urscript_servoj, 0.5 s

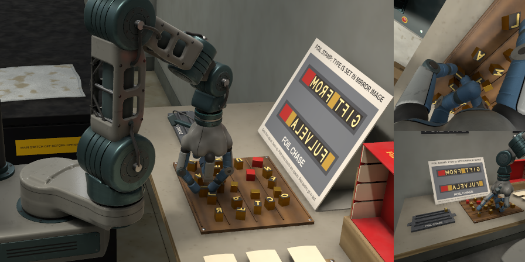R joints 49 -77 -5 137 0 48 37, 389 -5 26, 0 0 -100, 99 -14 0, 16, tips 0 -18 157, 125 0 137, 0 16 158, 24 0 98. Torso joints 532. Base. Camera -18 -1222 758, 27 87 -42, 96 -28 5
servoj([0.8471, -1.3446, -0.0954, 2.3898, -0.0009, 0.8449, 0.6386])
rq_move(230)
set_thumb([0.000, -0.018, 0.157])
set_index([0.125, 0.000, 0.137])
set_middle([0.000, 0.016, 0.158])
set_ring([0.024, 0.000, 0.098])
set_torso([0.532])
set_base([0.000, 0.000, 0.0000])

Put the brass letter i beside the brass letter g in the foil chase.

servoj([0.7976, -1.3386, -0.1406, 2.2994, -0.0005, 0.9805, 0.6817])
rq_move(254)
set_thumb([0.000, -0.013, 0.155])
set_index([0.126, 0.000, 0.135])
set_middle([0.000, 0.008, 0.153])
set_ring([0.023, 0.000, 0.098])
